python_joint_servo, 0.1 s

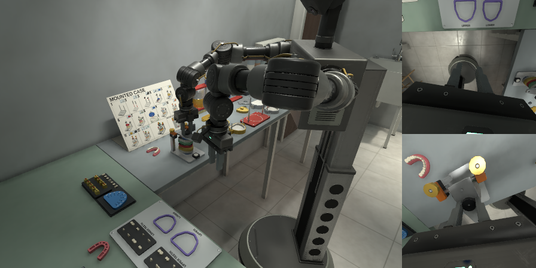R joints 93 -3 -112 61 -72 13 27, 595 -34 130, 0 0 -100, -78 -63 0, 29. L joints 123 54 -123 123 -75 12 12, 432 374 251, 0 0 -100, 60 -80 0, 32. Torso joints 834. Base. Camera 407 1061 755, 9 -86 -50, -99 -11 0
right.servo_j([1.622, -0.058, -1.950, 1.065, -1.256, 0.225, 0.472])
right.gripper.move(0.029)
left.servo_j([2.148, 0.947, -2.154, 2.150, -1.309, 0.217, 0.213])
left.gripper.move(0.032)
torso.move(0.834)
base.move(0.000, 0.000, 0.000)

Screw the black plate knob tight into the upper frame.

right.servo_j([1.619, -0.059, -1.948, 1.062, -1.258, 0.223, 0.898])
right.gripper.move(0.000)
left.servo_j([2.147, 0.946, -2.154, 2.150, -1.308, 0.215, 0.214])
